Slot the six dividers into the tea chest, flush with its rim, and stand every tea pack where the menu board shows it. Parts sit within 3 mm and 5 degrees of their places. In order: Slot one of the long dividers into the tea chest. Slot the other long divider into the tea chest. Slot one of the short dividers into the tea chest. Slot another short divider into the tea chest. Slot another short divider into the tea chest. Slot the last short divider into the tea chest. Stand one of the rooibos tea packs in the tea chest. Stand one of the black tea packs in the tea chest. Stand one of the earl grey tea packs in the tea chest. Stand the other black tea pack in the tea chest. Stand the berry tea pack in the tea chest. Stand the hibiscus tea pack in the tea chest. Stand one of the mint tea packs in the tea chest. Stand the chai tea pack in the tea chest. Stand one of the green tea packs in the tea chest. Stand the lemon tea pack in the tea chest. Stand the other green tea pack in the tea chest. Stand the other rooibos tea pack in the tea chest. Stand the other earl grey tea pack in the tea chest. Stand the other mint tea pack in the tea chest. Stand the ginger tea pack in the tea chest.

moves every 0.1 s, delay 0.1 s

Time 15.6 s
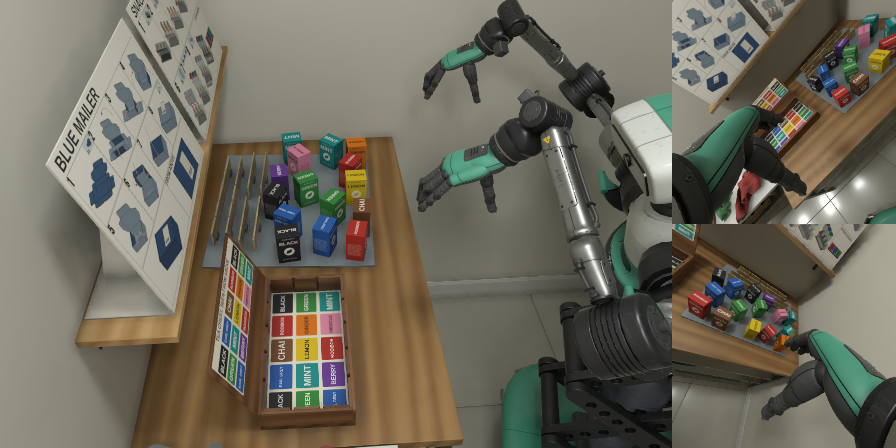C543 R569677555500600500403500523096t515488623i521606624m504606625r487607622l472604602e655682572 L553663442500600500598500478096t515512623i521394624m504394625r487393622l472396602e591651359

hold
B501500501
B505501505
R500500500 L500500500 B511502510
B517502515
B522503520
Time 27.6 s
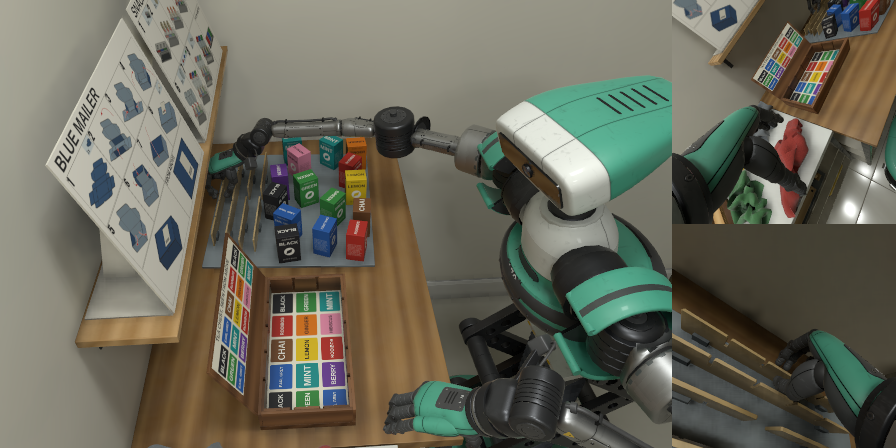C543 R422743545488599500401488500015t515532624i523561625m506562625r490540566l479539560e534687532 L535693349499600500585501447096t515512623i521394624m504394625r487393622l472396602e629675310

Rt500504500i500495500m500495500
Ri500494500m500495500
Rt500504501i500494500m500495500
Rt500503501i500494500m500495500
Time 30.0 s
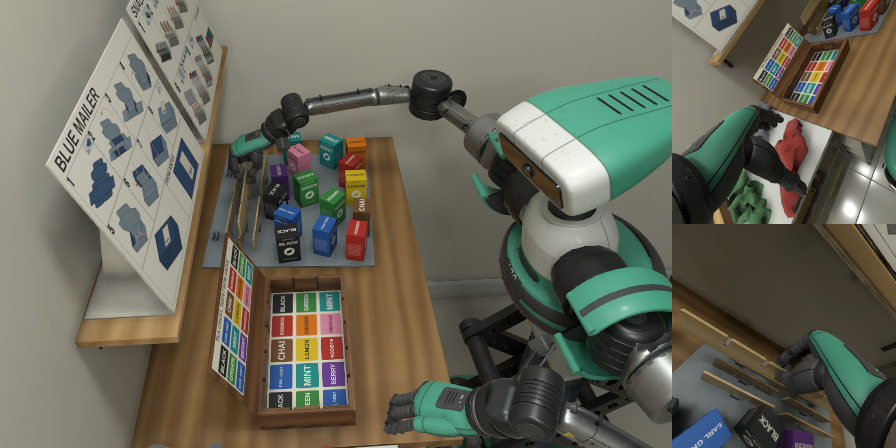C543 R448714521487599500401487500000t515540624i524552625m506553625r490542556l478542551e558675554 L535693350500600500585500447096t515512623i521394624m504394625r487393622l472396602e629675310

R533489451
R528493447499499500500e498495499
R522497444e490492494
R518498442499498500500
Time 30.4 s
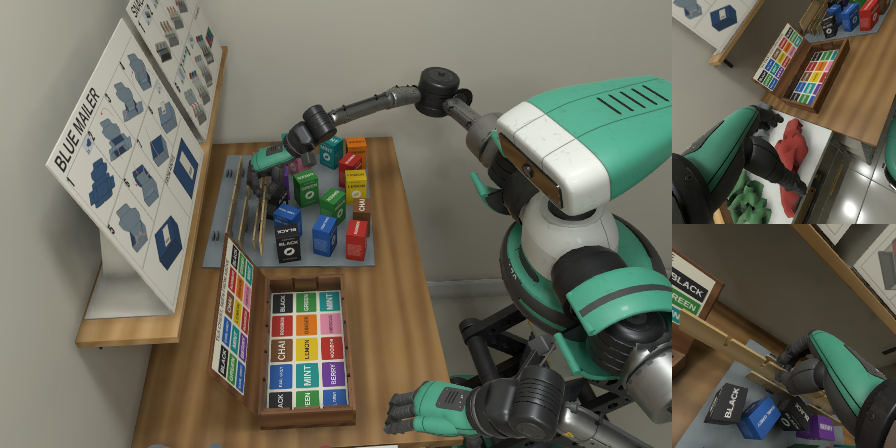C543 R460711499485599498401485499000t515540624i524552625m506553625r490542556l478542551e558673554 L535693350500600500585500447096t515512623i521394624m504394625r487393622l472396602e629675310

R515499441
R513500441499499501500
R512502441e472491478
R512503441499499501500e471489474
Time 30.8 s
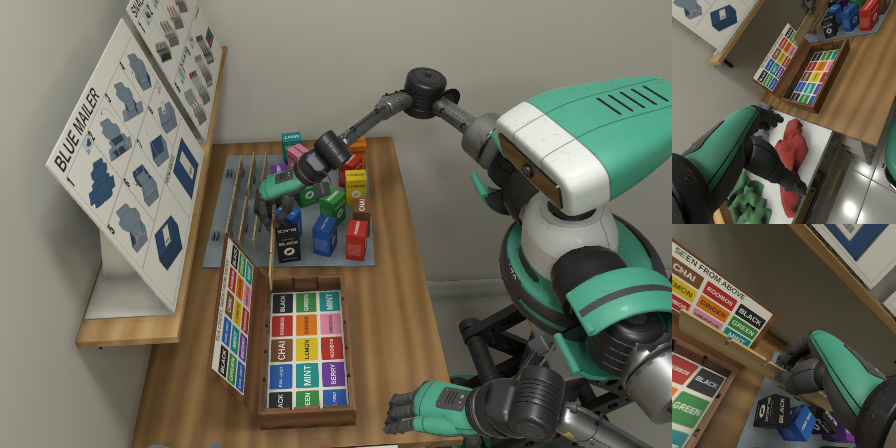C543 R466711474484599497401484498000t515540624i524552625m506553625r490542556l478542551e548670546 L535693350499600500585500447096t515512623i521394624m504394625r487393622l472396602e629675310

R512505442
R513509443499499500500
R513511443499499501500
R514515444e472499459
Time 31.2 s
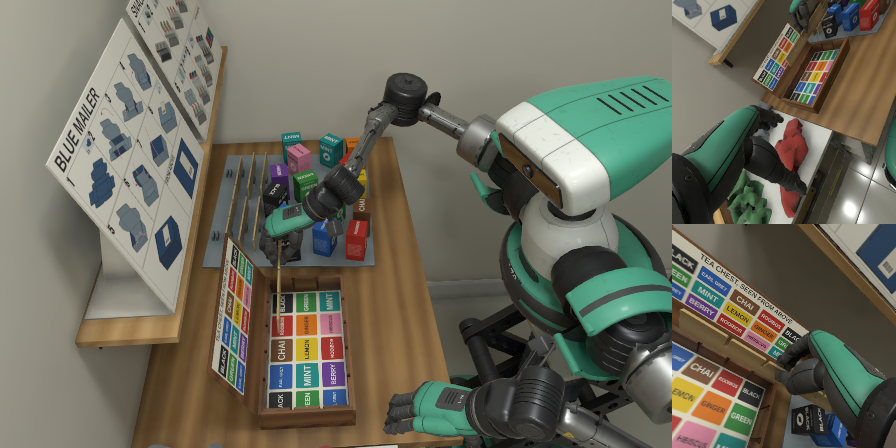C543 R471715449483598496402482496000t515540624i524552625m506553625r490542556l478542551e535668532 L535693349500600500585500447096t515512623i521394624m504394625r487393622l472396602e629675310

R514518448e476499460
R514520453e480503463
R511519463e485505469
R507516476e490507478
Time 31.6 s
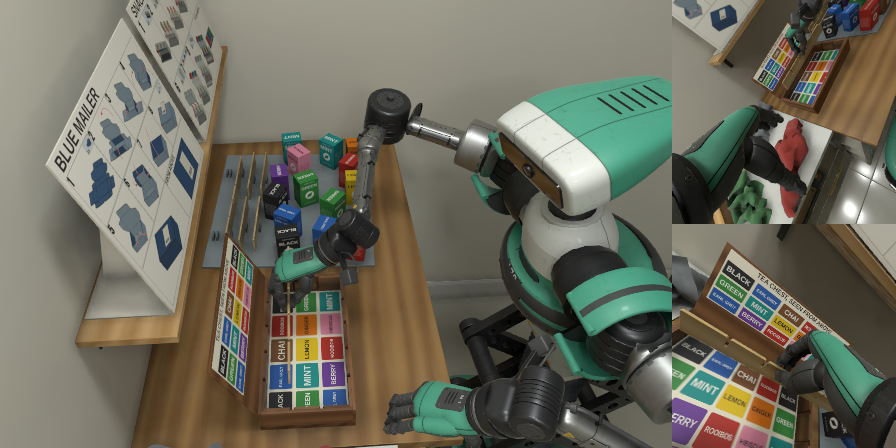C543 R476723429482598496402482496000t515540624i524552625m506553625r490542556l478542551e526669516 L535693349500600500585500447096t515512623i521394624m504394625r487393622l472396602e629675310

R504511488e495505488
R502505496
hold
hold
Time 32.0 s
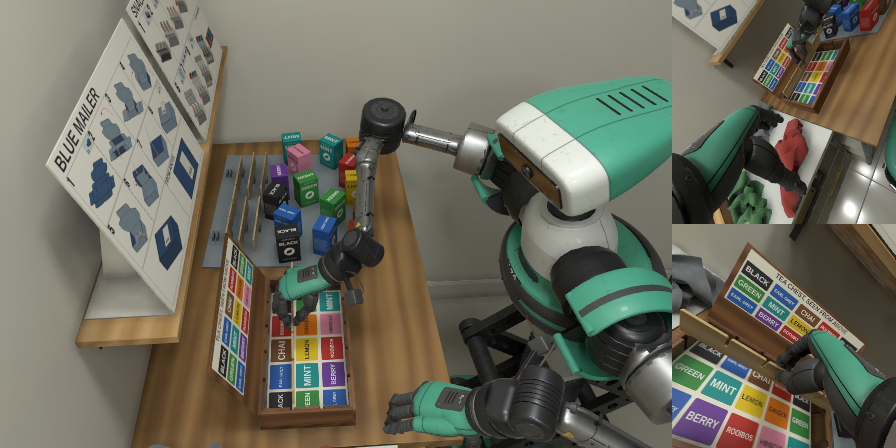C543 R477726426482598496402482496000t515540624i524552625m506553625r490542556l478542551e525670513 L535693350499600500585501447096t515512623i521394624m504394625r487393622l472396602e629675310

hold
R500501500
R499503500500500498500
R498504501500501497500
R498504501500501497500
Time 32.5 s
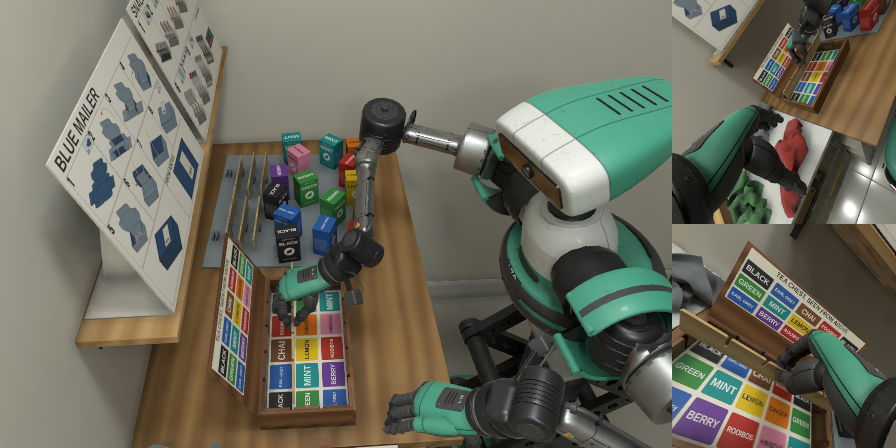C543 R477727426484599496401484496000t515540624i524552625m506553625r490542556l478542551e524671513 L535693349499600500585501447096t515512623i521394624m504394625r487393622l472396602e629675310

R499505500
R500505501
R500505503
R500504503
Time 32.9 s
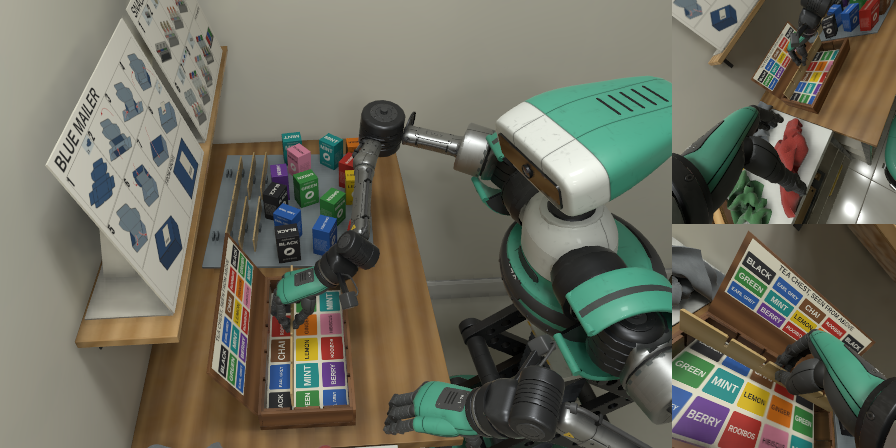C543 R477729426486599496401486497000t515540624i524552625m506553625r490542556l478542551e524672513 L535693349499600500585501447096t515512623i521394624m504394625r487393622l472396602e629675310

R500505501
R500505500
R500506501
R500505500
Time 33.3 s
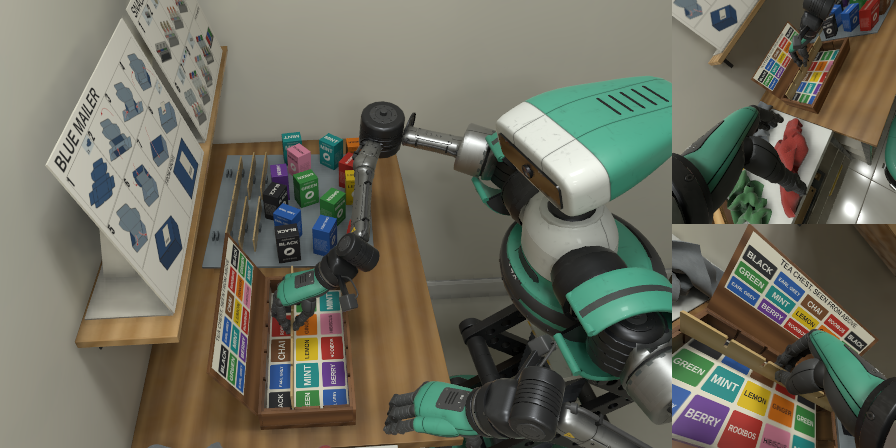C543 R476731426486599496401485497000t515540624i524552625m506553625r490542556l478542551e524673513 L535693349499600500585501447096t515512623i521394624m504394625r487393622l472396602e629675310

R500505499502500500500
R500505499t508547466i492471483r500501499
R500505498502500501500
R501505498502500501500
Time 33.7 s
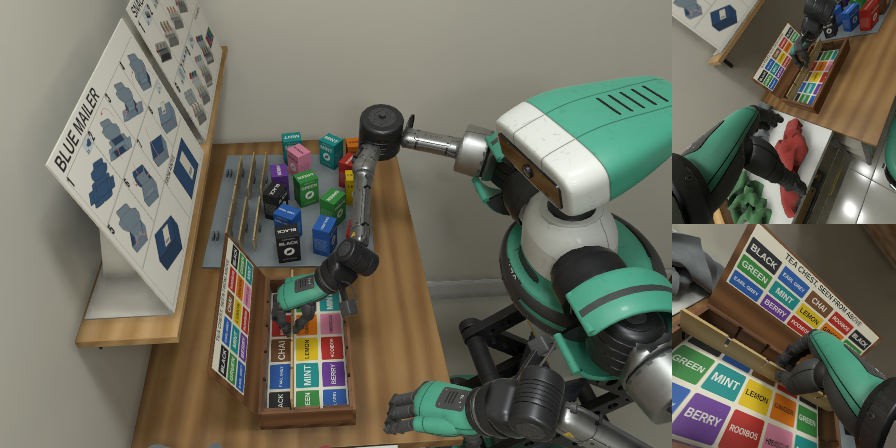C543 R476734426486599498401485497000t515540624i524552626m506552625r490543556l478542551e524674511 L535693349499600500585501447096t515512623i521394624m504394625r487393622l472396602e629675310

R501505499
R500506500
R500506501
R500506500
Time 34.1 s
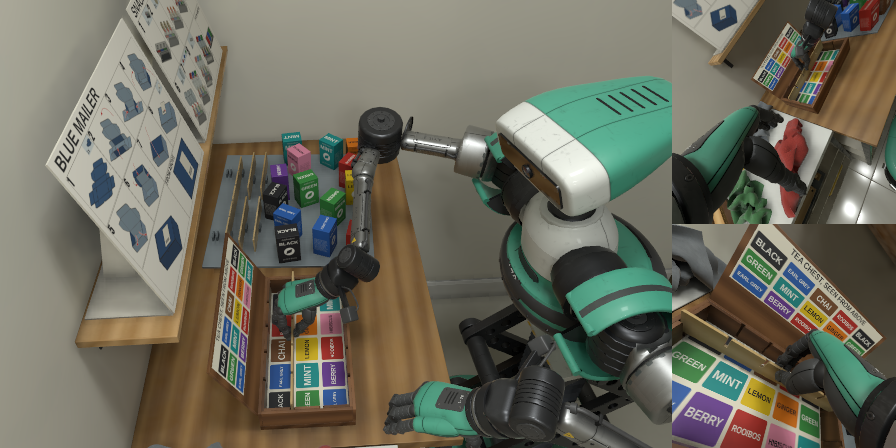C543 R476737426485599499401485496000t515540624i523552626m506552625r490543556l478542551e523675510 L535693349499600500585501447096t515512623i521394624m504394625r487393622l472396602e629675310

R500505500
R500505500
R500505500
R500505500e500499499
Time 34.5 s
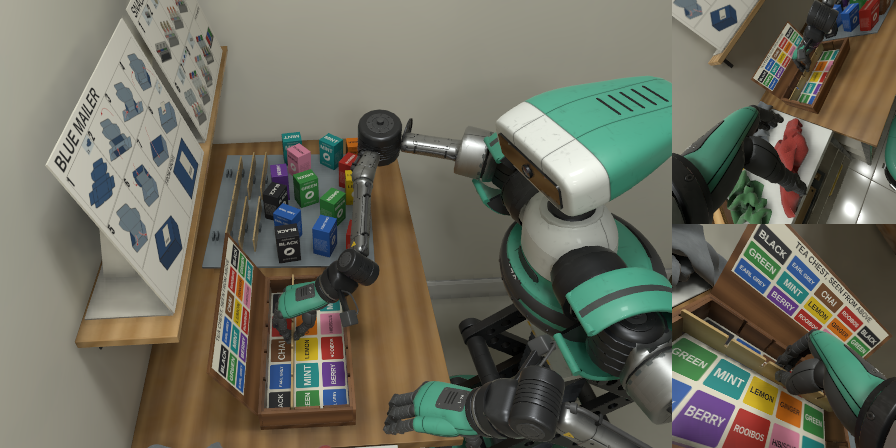C543 R476739426485599499401485496000t515540624i523552626m506552625r490543556l478542551e523677510 L535693349499600500585501447096t515512623i521394624m504394625r487393622l472396602e629675310

R500505500
R500504500
R501504500
hold
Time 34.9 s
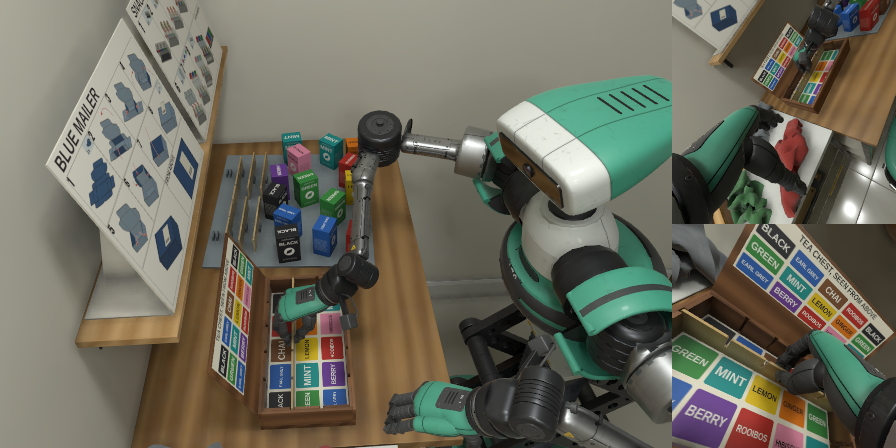C543 R476741426485599499401485497000t515540624i523552626m506552625r490543556l478542551e523677510 L535693349499600500585501447096t515512623i521394624m504394625r487393622l472396602e629675310

hold
R500500501t507544471i493473484m498478485
Rt502522490i497487494m499489494
R500499500t500499500i500501500m500499500
Rm500501500
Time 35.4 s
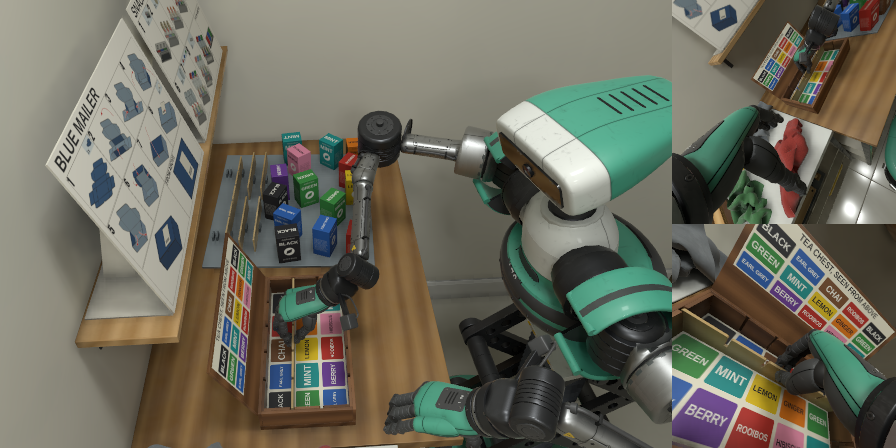C543 R476741426485599499401485496000t515539624i524552626m506553625r490543556l478542551e523677510 L535693349499600500585501447096t515512623i521394624m504394625r487393622l472396602e629675310

Rt500499500i499502500m500502500
R500500500t500499500i500502500m500502500
Rt500497500i500504500m500503500
Rt500491500i500510500m500509500r500498504l500498504
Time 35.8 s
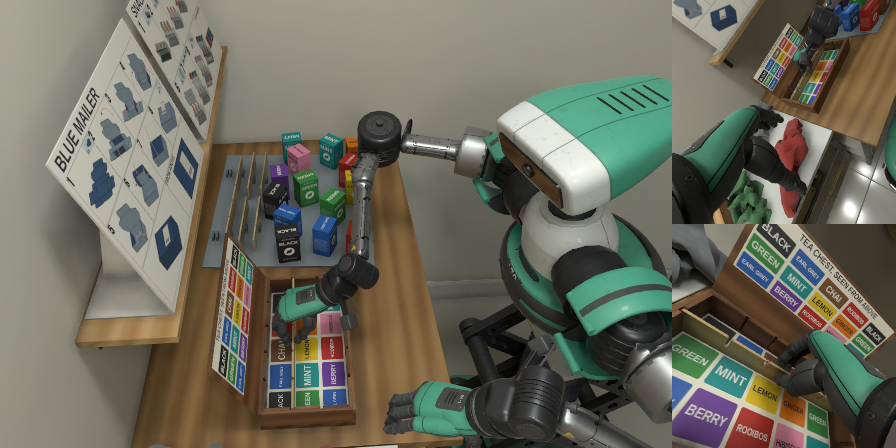C543 R476741426485599499401485496004t515537624i523555626m506556625r490543556l478542551e523677510 L535693349499600500585501447096t515512623i521394624m504394625r487393622l472396602e629675310

Rt500493500i500508500m500508500r500499504l500499503
Rt500496500r500498507l501498505
Rl500500503
Rr500500504l500500503
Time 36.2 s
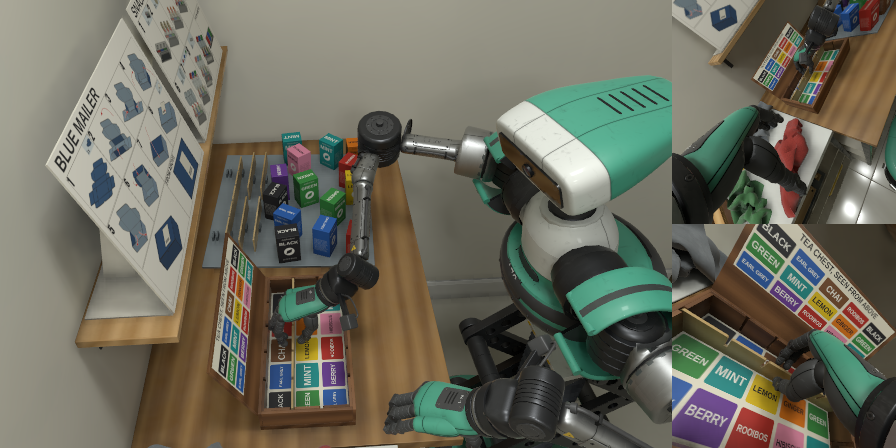C543 R476741426485599499401485496019t515530624i523564626m506564625r490541562l478540555e523677510 L535693349499600500585501447096t515512623i521394624m504394625r487393622l472396602e629675310

Rr500500502l500500502
Rr500500502
Rr500500502l501500501
Rl501500501
R500498500r500500501
R500492500l500499501
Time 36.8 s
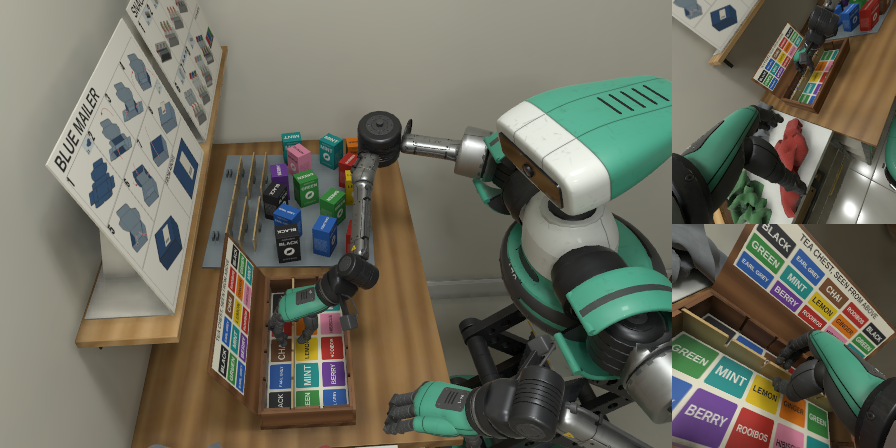C543 R476741426485599499401485496019t515530624i523564626m506564625r490541566l479540559e523677510 L535693349499600500585501447096t515512623i521394624m504394625r487393622l472396602e629675310

R500485502
R498481509
R496479518t500502500i500498499m500498500
R492479531t501505499i500496499m500497499r500500499l501500500e511488528
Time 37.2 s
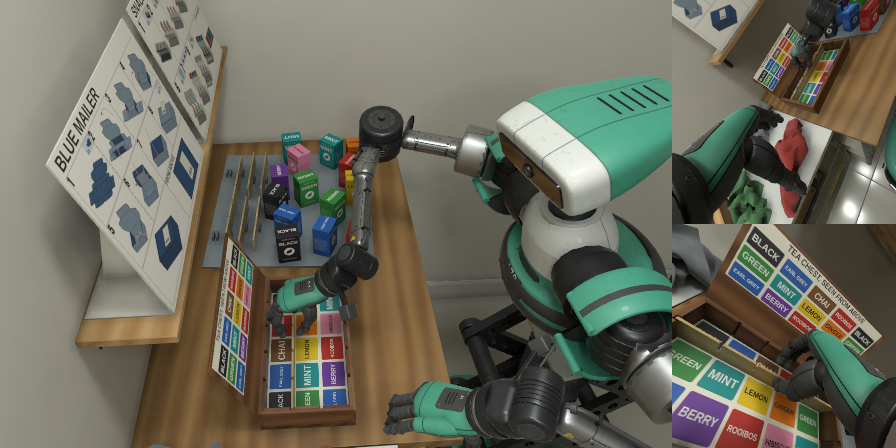C543 R475734430485599499401485497018t515530624i523563626m506564625r490540566l478539559e525674514 L535693349499600500585501447096t515512623i521394624m504394625r487393622l472396602e629675310

R488480543t500501500i500499500m500498500r500499500e516490535
R485483551500501501500t500505499i500497499m500497499r500500499e521494541
R484486554t501513496i499494498m500494498r500500497l500500498e525498542
R483491555500500501500t500499500i500501500m500501500r500501500l500500501e526502538
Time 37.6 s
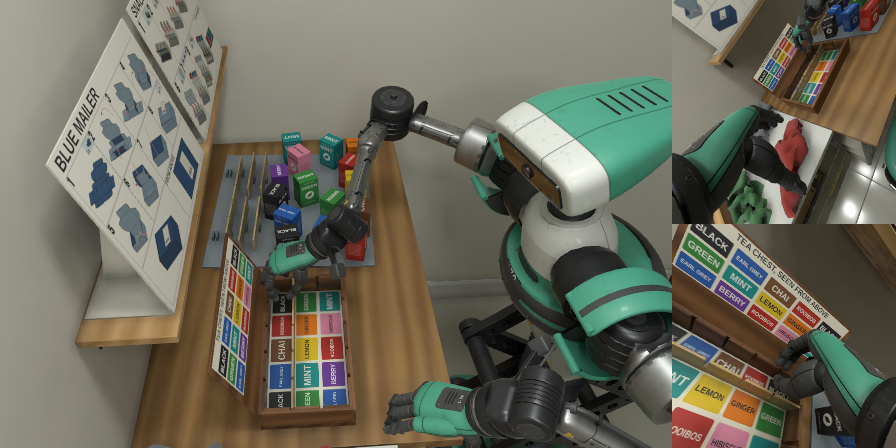C543 R470727450484599499401484497007t515537623i523559624m506559624r490540565l479539559e533671531 L535693349499600500585501447096t515512623i521394624m504394625r487393622l472396602e629675310

R482493555500500501500m500503501r500500501l500500501e528502536
R482497556501501501500t499492503e527504531
R480497555500501502500e525504525
R479498554
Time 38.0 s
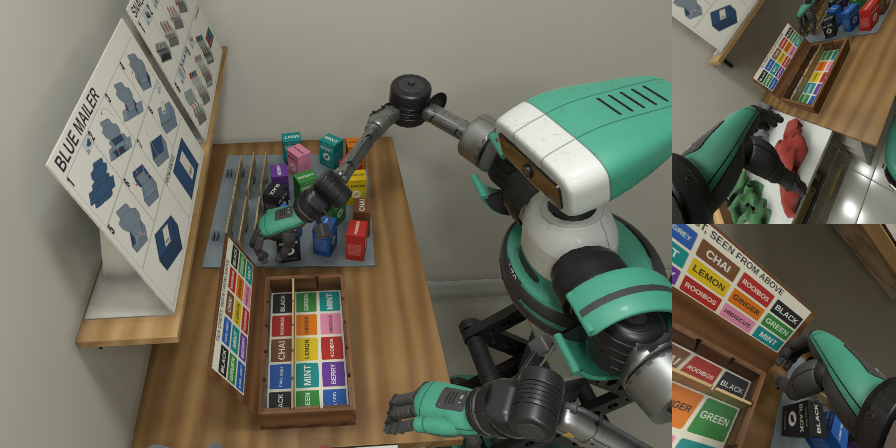C543 R462725474482598500402482498015t515532624i523562625m506562625r490540566l479539560e545672544 L535693349499600500585501447096t515512623i521394624m504394625r487393622l472396602e629675310

R478498554500500502500
R477497554
R476496554500501502500
R476496553
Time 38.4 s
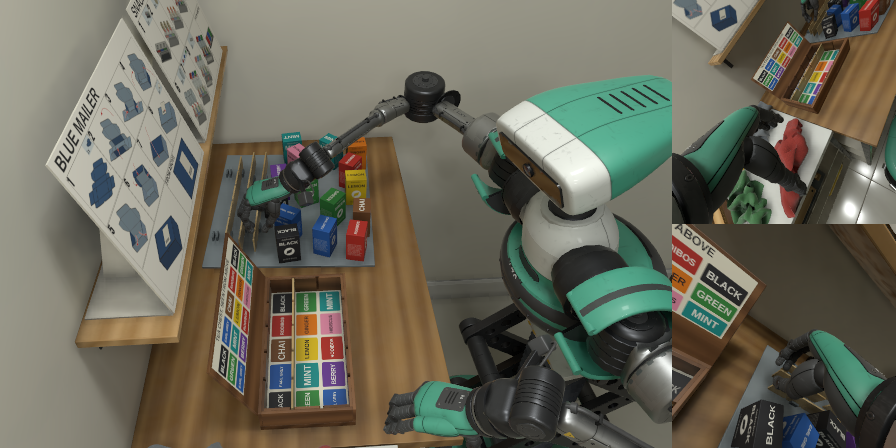C543 R452723497480598499402480498015t515532625i523562625m506562625r490540566l479539560e553675551 L535693349499600500585501447096t515512623i521394624m504394625r487393622l472396602e629675310

R476497553e507500505
R476497553501501502500e503498502
R476498553
R476500553500500502500
